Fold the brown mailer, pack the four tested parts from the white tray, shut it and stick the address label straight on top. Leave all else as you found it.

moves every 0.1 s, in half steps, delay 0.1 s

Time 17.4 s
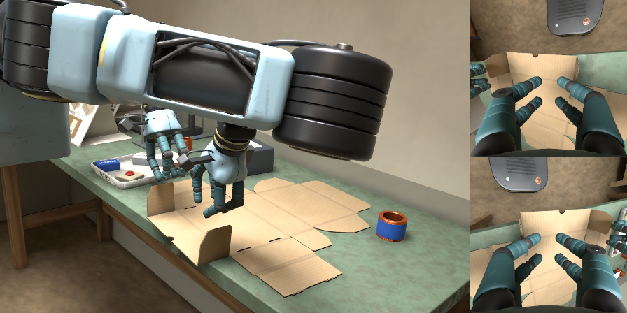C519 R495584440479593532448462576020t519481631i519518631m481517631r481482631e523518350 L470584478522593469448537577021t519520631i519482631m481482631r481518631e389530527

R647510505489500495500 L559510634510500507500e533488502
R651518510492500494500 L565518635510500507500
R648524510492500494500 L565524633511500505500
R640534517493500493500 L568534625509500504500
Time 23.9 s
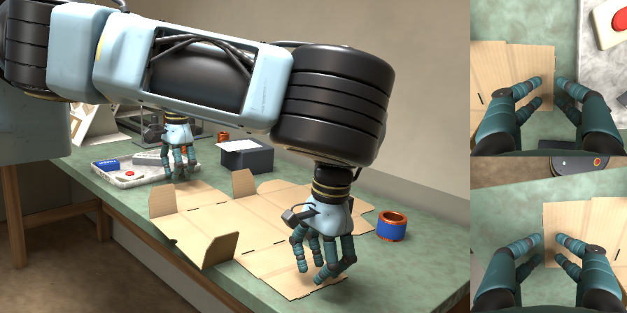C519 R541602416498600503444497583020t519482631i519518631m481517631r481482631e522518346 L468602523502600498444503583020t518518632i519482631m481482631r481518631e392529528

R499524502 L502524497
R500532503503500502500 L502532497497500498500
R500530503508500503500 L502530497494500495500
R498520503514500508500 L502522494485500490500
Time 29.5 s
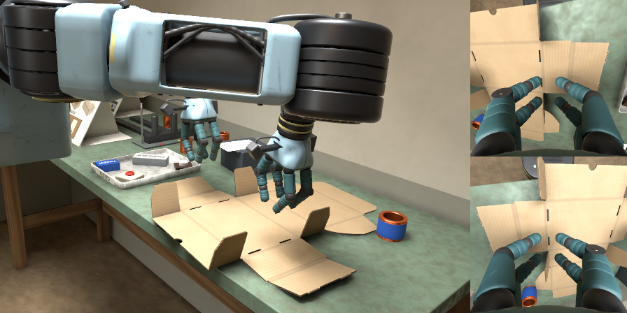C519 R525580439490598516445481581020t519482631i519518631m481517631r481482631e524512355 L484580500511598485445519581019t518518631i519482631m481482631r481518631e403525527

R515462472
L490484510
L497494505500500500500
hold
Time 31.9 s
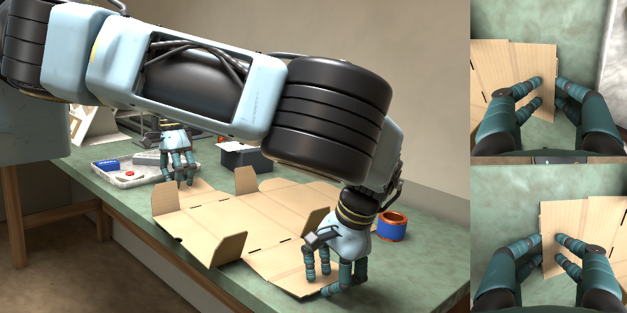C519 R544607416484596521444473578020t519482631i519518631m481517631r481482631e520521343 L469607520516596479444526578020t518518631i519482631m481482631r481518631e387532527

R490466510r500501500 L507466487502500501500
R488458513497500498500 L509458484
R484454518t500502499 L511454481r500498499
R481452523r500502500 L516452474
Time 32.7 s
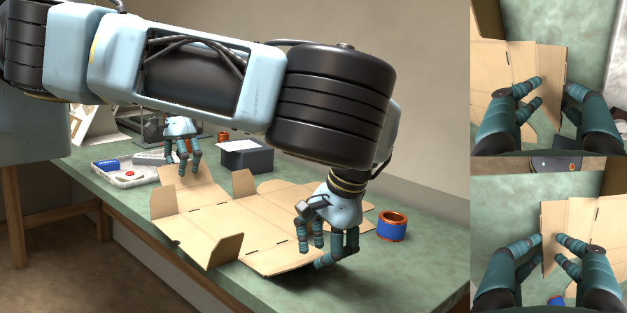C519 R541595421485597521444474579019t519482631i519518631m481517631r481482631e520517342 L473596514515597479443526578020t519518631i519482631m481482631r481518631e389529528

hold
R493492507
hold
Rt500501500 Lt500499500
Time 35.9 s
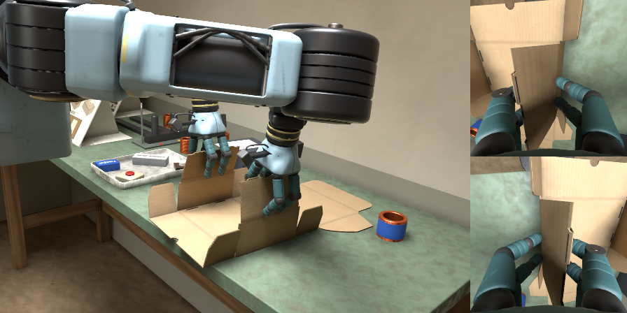C519 R522587447491599514442483580019t518483631i519518631m481518631r481483631e525515367 L489587493510599487443517581019t518518631i519482631m481482631r481517631e412529523

R547420431505500503500 L449422567494500498500t500501500r500501500
R543416437505500503500 L453418562494500498500
R529436452 L466434544
R518460471 L478460524498500499500
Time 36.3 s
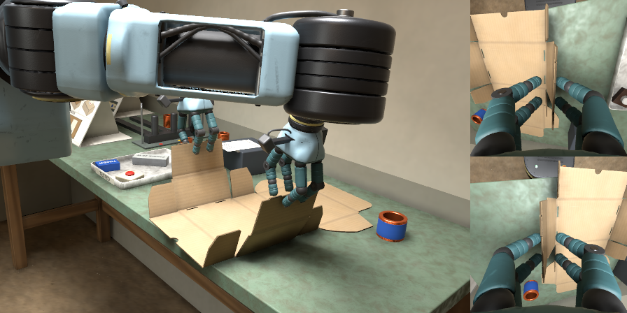C519 R529576437489598517443480580020t518482631i519518632m481518631r481482631e524511354 L482576503512598484443520580020t518518631i519482631m481482631r481518631e401524528

L490482510
hold
hold
hold
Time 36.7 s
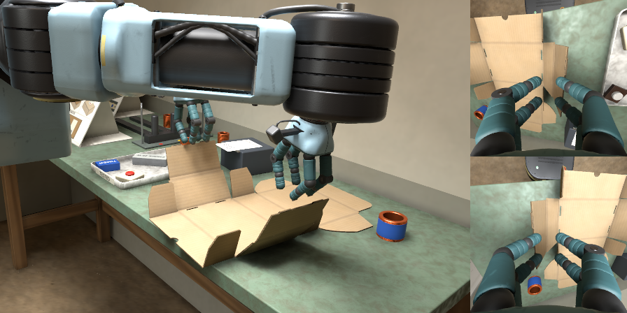C519 R531572435488598517443479579020t518482631i519518632m481518631r481482631e523510350 L480572505512598484443520580020t518518631i519482631m481482631r481518631e398522529

hold
hold
R518498537490500493500t500495500i500505499m500506500r500495500e510490559 L468498462514500498500t500505500i500495500m500495500r500505500
R538496574482500487500e514486614 L438498428531498495500
R555500606476500483500e511482660 L413500398544498490500
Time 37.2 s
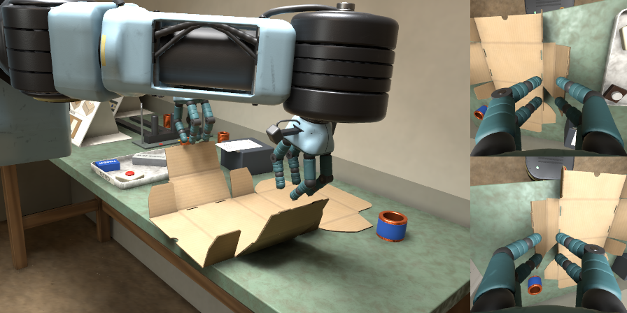C519 R531572435488598517443480580022t518481631i519519632m481518631r481481631e523510351 L479572505512598485443520580022t518519631i519481631m481481631r481519631e398522529

R558510615476500483500i500502500 L404510394546496484500
R550528598 L417528406536496477500
R542546575495500494500 L434548423525496471500e465554490
R533562551506502499500 L453566439516496467500e446592479
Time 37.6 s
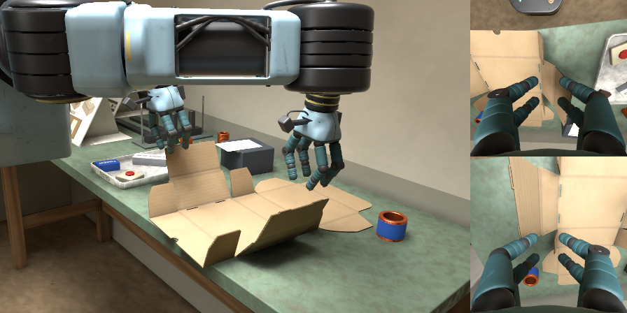C519 R540574451495600504442494581030t518477631i519523631m481523631r481477631e524508374 L467574491519598508443505582030t518523631i519477631m481477631r481523631e393522529

R525574537510500503500 L466580451508496464500e428612463
R516578526510500503500 L475584463506496467500e427606458
R506574519 L485580472503498475500e442582461
R498568516504500501500 L494572478e466560468
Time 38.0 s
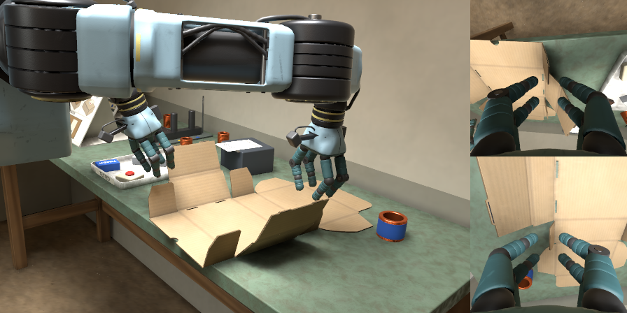C519 R544583458494600507442491581030t518477631i519523631m481523631r481477631e523514383 L461585483535593515442509581030t518523631i519477631m481477631r481523631e385536525

R495562511 L500566483
R493552510 L503556485
R495536504 L504538491501500498500
L502520494
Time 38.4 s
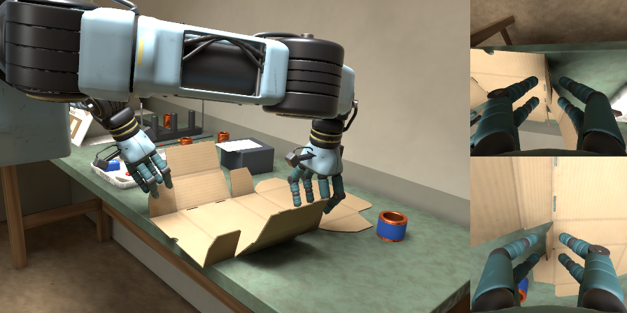C519 R544593460494599508442490581030t518477631i519523631m481523631r481477631e521519386 L461595480540590516443512581030t518523631i519477631m481477631r481523631e381544521

hold
L498502496
hold
hold
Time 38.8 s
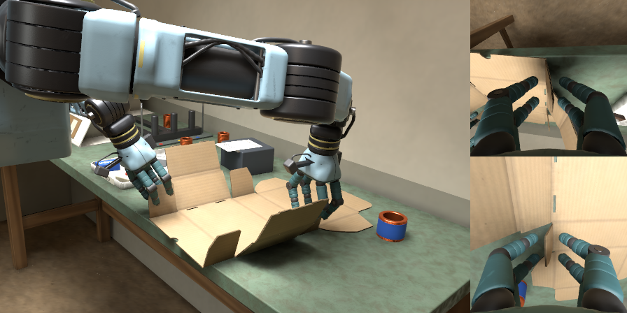C519 R544596461494599508442490581030t518477631i519523631m481523631r481477631e521520387 L461598480541590516443512581030t518523631i519477631m481477631r481523631e381546520

Rt500505500i500495500m500496500r500505500 Lt500495500i500505500m500505500r500495500
hold
R498498499i500495500m500496500 Lt500495500i500505500m500505500r500495500
Rt500505500i500495500m500496500r500505500 Lt500495500i500505500m500505500r500495500
Ri500495500m500496500r500504500 Lt500495500i500505500m500505500r500495500
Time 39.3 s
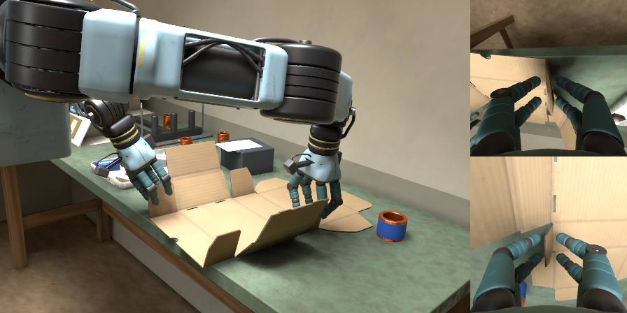C519 R544596461494599508442490581021t518482631i519519631m481520631r481481631e521520387 L461598480541590516443512581021t518518631i519481631m481481631r481519631e381546520

Rt500504500i500495500m500496500r500505500 Lt500495500i500505500m500505500r500495500
Rt500505500i500495500m500496500r500505500 Lt500495500i500505500m500505500r500495500
Ri500495500m500496500r500504500 Lt500495500i500505500m500505500r500495500
Rt500505500i500495500m500496500r500505500 Lt500495500i500505500m500505500r500495500
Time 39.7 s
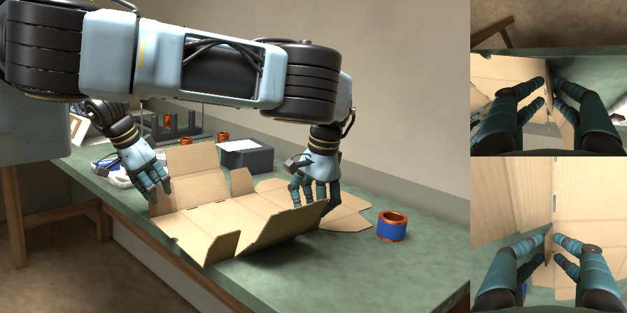C519 R544596461494599508442490581011t518487631i519513631m481516631r481486631e521520387 L461598480541590516443512581010t518512631i519486631m481487631r481513631e381546520

Rt500505500i500495500m500496500r500505500 Lt500495500i500505500m500505500r500495500
Rt500505500i500495500m500496500 Lt500495500i500505500m500505500r500495500
Rt500505500i500495500m500496500r500505500 Li500501500m500505500r500499500
Rt500499500i500500499m500496501r500505500 Lt500492496i500514494m500513494r500487494
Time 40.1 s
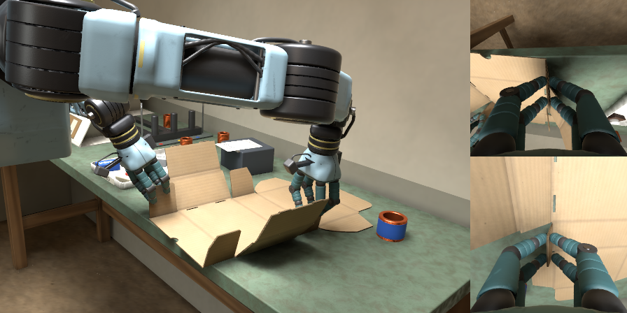C519 R544596461494599508442490581001t518492631i519509631m481511631r481491631e521520387 L461598480541590516443512581000t518507631i519491632m481492631r481509631e381546520

Ri500500499m500496500r500499500 Lt500481488i500530481m500528481r500471481
Rt500504498i500493497m500497499r500505498 Lt500472480i500541467m500539467r500460467
Rt500517492i500476487m500480488r500522487 Lt500473480i500540466
Rt500526484i500463474m500467475r500536473 Li500539467
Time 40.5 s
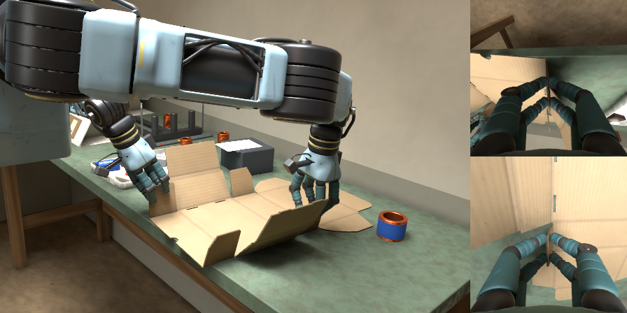C519 R544596461494599508442490581001t518492631i519509631m481508631r481492632e521520387 L462598480541590516443512581000t518505630i519493631m481494630r481507631e381546520

Rt500529480i500459466m500461468r500540466 Lt500474481
Ri500459466m500462469
Rm500463469
R495498497502500494500r500539467
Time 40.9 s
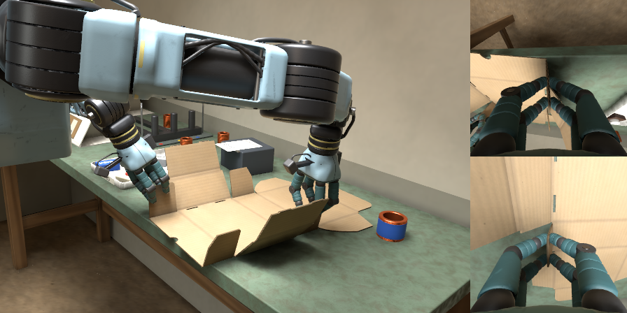C519 R544596461494599508442490581000t518494630i519507631m481506630r481494630e521520387 L462598480541590516443512581000t518505630i519493630m481494630r481507630e381546520

R487494493504502481500
R479492492507502466500
R471490489511502457500
R465492490517502453500
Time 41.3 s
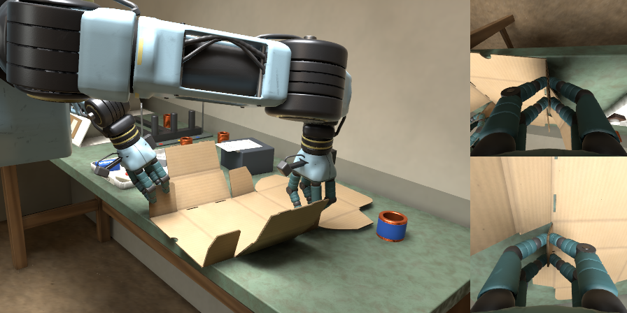C519 R542595460504599510442494581000t518495630i519507631m481506630r481494630e522519384 L462598480541590516443512581000t518505630i519493630m481494630r481507630e381546520

R462494488521502454500
R462498488525502454500
R463500486528500454500e506490467
R463504486530500455500
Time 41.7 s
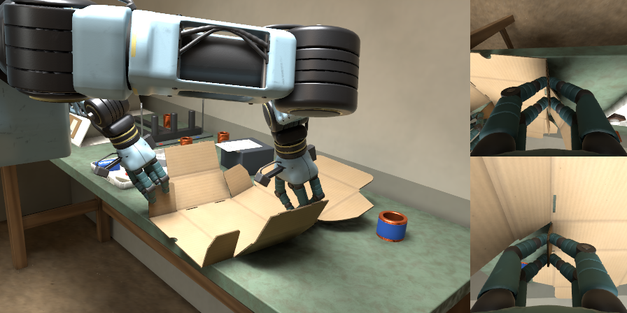C519 R538594459528594520442500582000t518495630i519507630m481506630r481494630e524515377 L461598480541590516443512581000t518505630i519493630m481494630r481507630e381546520

R463508486531498456500
R468508487528500461500
R477508491
R486506495512500487500
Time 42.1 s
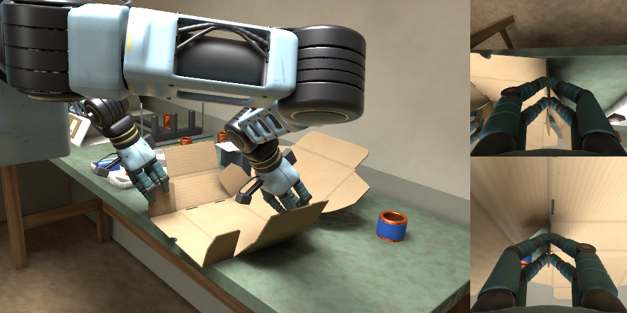C519 R534594457547582533442501582000t518495630i519507631m481507630r481494630e524516373 L461598480541590516443512581000t518505630i519493630m481494630r481507630e381546520

hold
hold
hold
hold
